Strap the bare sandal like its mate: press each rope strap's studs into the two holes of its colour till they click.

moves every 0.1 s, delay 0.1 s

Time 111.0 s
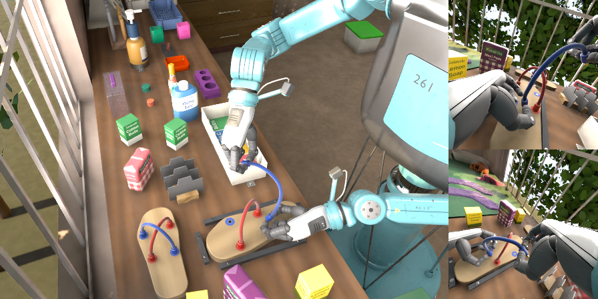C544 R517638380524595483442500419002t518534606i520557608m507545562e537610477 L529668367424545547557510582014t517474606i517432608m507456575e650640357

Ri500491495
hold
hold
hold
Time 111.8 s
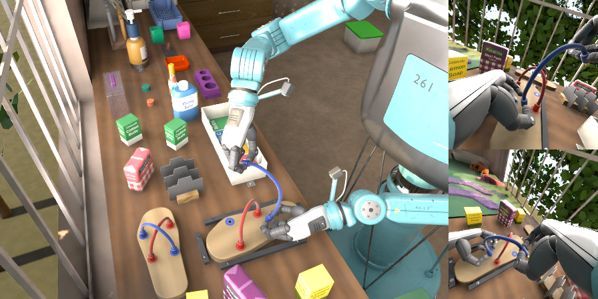C544 R517638380524595483442500419002t518534606i518557608m507545562e537610477 L529668367424545547557510582014t517474606i517432608m507456575e650640357

hold
hold
hold
hold
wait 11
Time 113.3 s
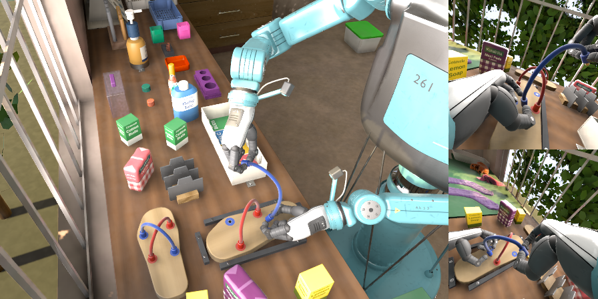C544 R517638380524595483442500419002t518534606i518557608m507545562e537610477 L529668367424545547557510582014t517474606i517432608m507456575e650640357

hold
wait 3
Rt500506497
hold
hold
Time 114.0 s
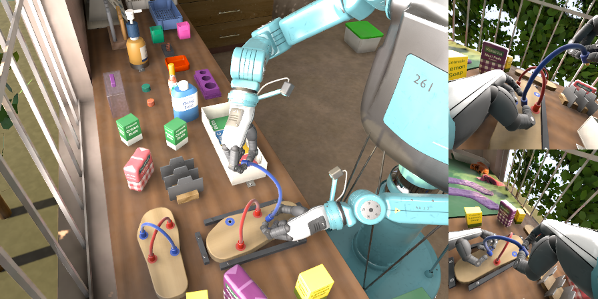C544 R517638380524595483442500419002t518534606i518557608m507545562e537610477 L529668367424545547557510582014t517474606i517432608m507456575e650640357

hold
hold
hold
hold
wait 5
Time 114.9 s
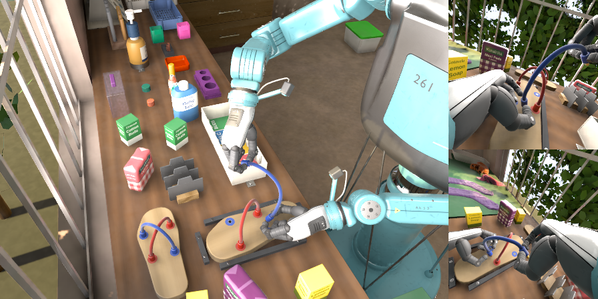C544 R517638380524595483442500419002t517534606i518557608m507545562e537610477 L529668367424545547557510582014t517474606i517432608m507456575e650640357

L500499500t500497500i500503500
Lt500496500i500505500e499500496
L500499500
Lt501497500i501505500
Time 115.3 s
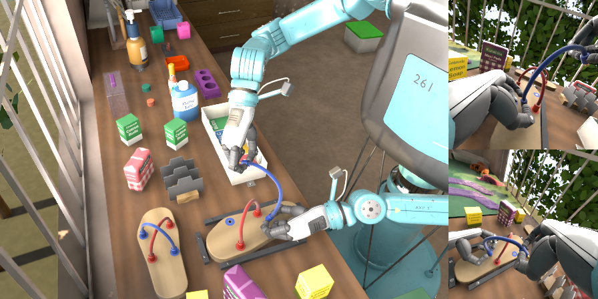C544 R517638380524595483442500419002t517534606i518557608m507545562e537610477 L529667367424545547557510582010t517471606i518435608m507456575e650640357

Li501505500
Lt500498500i500505500
L500500500t500498500i500505500
R500501500 Lt500497500i501505500
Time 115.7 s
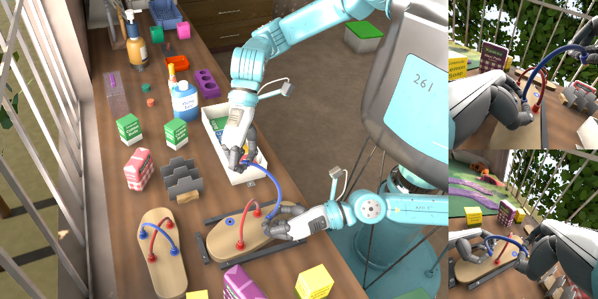C544 R517638380524595483442500419002t517534606i518557608m507545562e537610477 L529667367424545547557510582004t518468606i518441608m507456575e650640356

R499503499499501499500 L500499500t500498499i500503499m500500499
R498507497497503497500 L500497500499500499500t501491495i502509494m500500497e499500491
R496513494494505495500 L499494498499502498500t502484491i503514490
R494519492491507493500 L500493496498504497500t502482490i504516489m500500497
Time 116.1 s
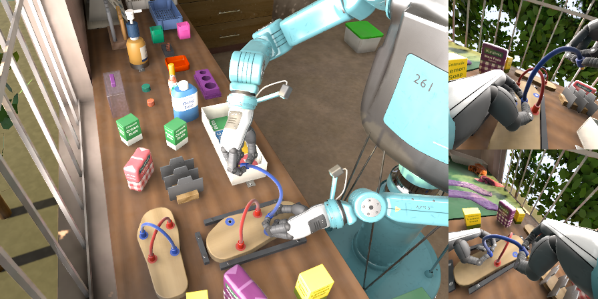C544 R516640379527594479440500420002t517534606i518557608m507545562e538611477 L529666367425546547557510581003t518467606i518443608m507456573e650640355

R493524491489509492500 L501493495496507494500t502481489i504518488m500500497
R493526490488511491500 L501493494495510492500m500500497
R492527489488511490500t501507497i502490494 L501495492494512490500m500500497
R492528488487511490500 L501496491494512489500m500500497
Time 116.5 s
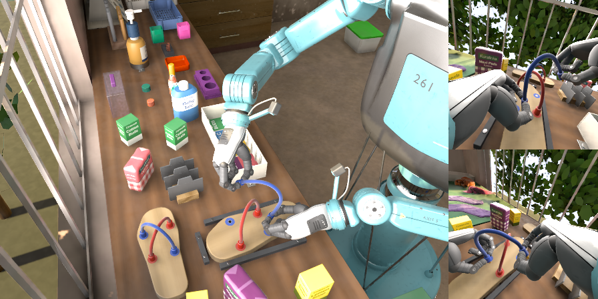C544 R513650374534585460429496430002t517534606i518557608m507545563e544617477 L529664365435555552567509574002t518467607i518443608m507456569e647638339

R492528488487511491500 L501496491493513489500
R492527489488511491500t502510495i503488493 L501496491493513489500t502481488m500500497
R493524490489510491500t502509495i502489493 L501496492494512490500
R494522491490508492500t502507497i502491495 L501496493496510492500m500500497
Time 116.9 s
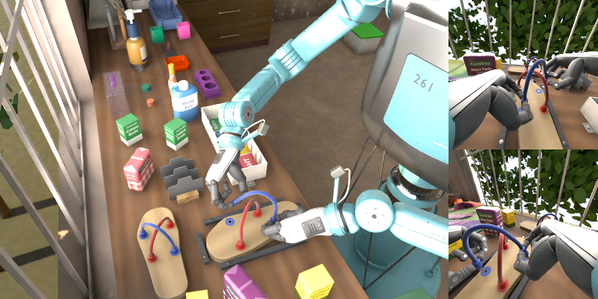C544 R510661369538571440418496443002t517534606i518557608m507545563e550624473 L531663361455570556580504560002t518467607i518443608m507456566e640630320

R495516493493506495500t501507497 L501497495497507494500
R497510496496504497500 L501499497498504496500
R499505499498503499500 L501499499499502498500m500499499
hold
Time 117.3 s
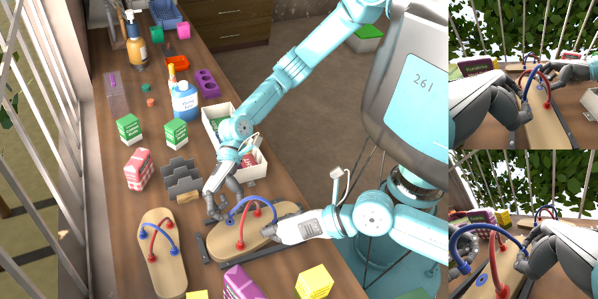C544 R508667366538562431414497450002t518533607i519557608m507545563e554628468 L532662359466575556585500552002t518467607i518442608m507456564e635624312

R500499500500500500500 L500500500
hold
hold
hold
R501500496502500502500
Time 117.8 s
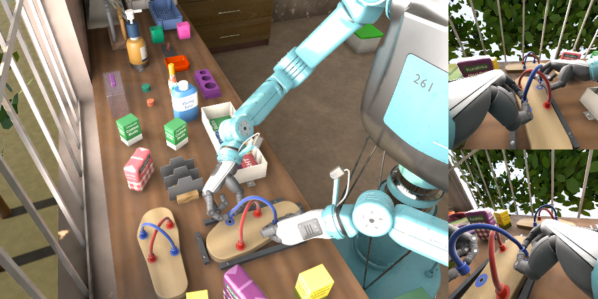C544 R508667366537562431413497450002t517533607i519557608m507545563e554628468 L532662359466575556585500552003t518467607i518442608m507455563e634623312

R502500494505500503500
R503501494505500503500
R502501496504500503500
R501504498
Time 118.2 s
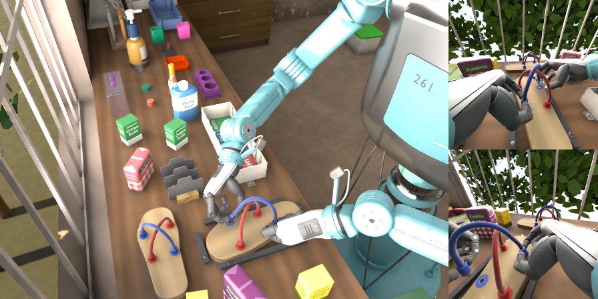C544 R509667364535566434413496450002t517533607i519557608m507545563e554628467 L532662359466575556585500552003t518467607i518442608m507455563e634623312

R500505499
R500506500
R500505500
hold
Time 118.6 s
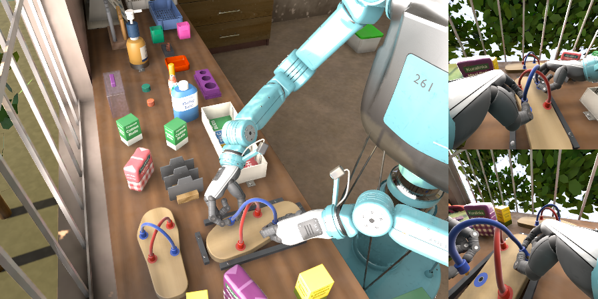C544 R509669364534568435414496450002t517533607i519557607m507545563e554629466 L532662359466575556585500552003t518467607i518442608m507455563e634623312

Rt502509495i502490494
Rt502511494i502488493
Rt502513493i502487492
R500502500t501514493i501486491
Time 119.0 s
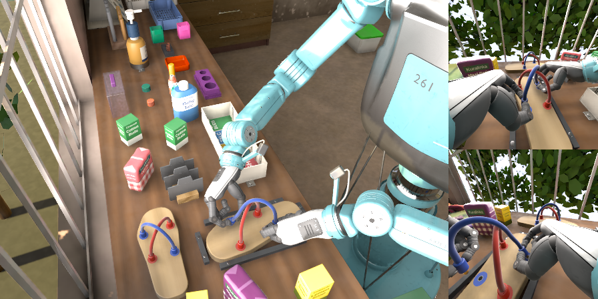C544 R509669363534568435414496450002t518534606i521556607m507545563e554629466 L532662359466575556585500552003t518467607i518442608m507455563e634623312

Rt501512494i502487493
Rt501510495i502489494
R501503501t501508496i501491495
R500503501t501507497
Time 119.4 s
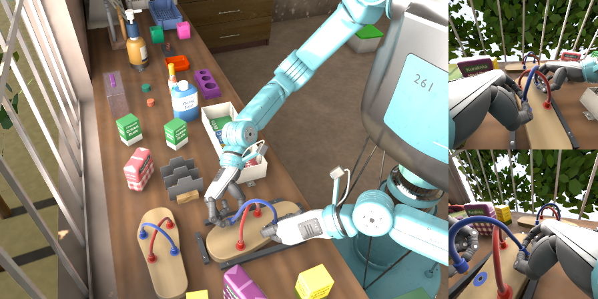C544 R509669363534568435414496450002t518534606i520556607m507545563e554629466 L532662359466575556585500552003t518467607i518442608m507455563e634623312

R499503503t501506497i502492496
R498503505i502493496
R498503506t500505498i501493497
R497503507
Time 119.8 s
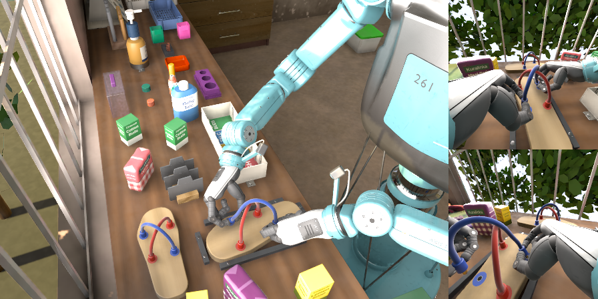C544 R509669364534568435414495450002t519534606i519557607m507545563e554628466 L532662359466575556585500552003t518467607i518442608m507455563e635623312

R497503507
R498503506t499504498i501493496
R499502504
R499502503
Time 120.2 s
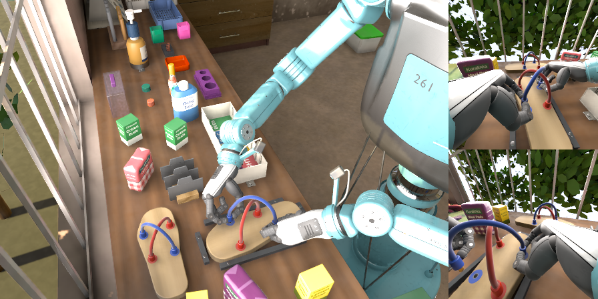C544 R508670366534568435414496450003t519533607i518558608m507545563e554628467 L532662359466575556585500552003t518467607i518442608m507455563e634623312

hold
hold
R500503502t499508496i502490494m500500501
R500505501t500512494i503486491
